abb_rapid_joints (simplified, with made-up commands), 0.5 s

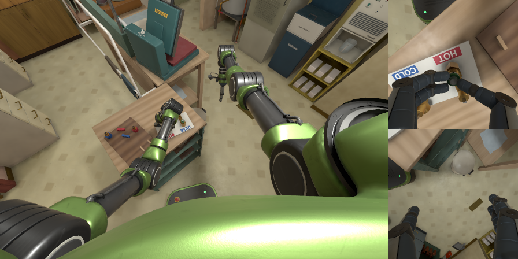R joints 10 57 21 1 -112 2, 689 -328 166, 10 -2 -100, 97 -21 10, 126, tips 0 -75 146, 12 74 147, -12 74 147. L joints -28 21 67 -41 -98 -79, 549 61 67, -2 4 -100, 24 97 3, 11, tips 0 14 129, 12 -14 131, -12 -14 131. Torso joints 795. Base. Camera 96 -16 919, 42 -10 -90, -23 -97 0
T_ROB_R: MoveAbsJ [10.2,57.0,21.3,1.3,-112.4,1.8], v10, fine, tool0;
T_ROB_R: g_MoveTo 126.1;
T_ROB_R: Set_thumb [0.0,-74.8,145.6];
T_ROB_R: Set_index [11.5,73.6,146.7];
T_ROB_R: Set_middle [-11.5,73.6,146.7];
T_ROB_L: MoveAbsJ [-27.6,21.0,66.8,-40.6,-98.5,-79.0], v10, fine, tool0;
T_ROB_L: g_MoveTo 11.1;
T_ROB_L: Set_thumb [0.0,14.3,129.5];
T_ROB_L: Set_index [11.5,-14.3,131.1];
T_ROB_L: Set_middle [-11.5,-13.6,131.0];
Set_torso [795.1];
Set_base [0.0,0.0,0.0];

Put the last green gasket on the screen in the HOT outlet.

T_ROB_R: MoveAbsJ [10.2,57.1,21.1,1.3,-112.3,1.8], v10, fine, tool0;
T_ROB_L: MoveAbsJ [-27.5,21.4,65.4,-40.5,-98.0,-78.0], v20, fine, tool0;
T_ROB_L: g_MoveTo 0.0;
T_ROB_L: Set_thumb [0.0,11.2,126.7];
T_ROB_L: Set_index [11.5,-11.6,128.4];
T_ROB_L: Set_middle [-11.5,-12.7,130.5];
Set_base [0.1,0.0,0.0];
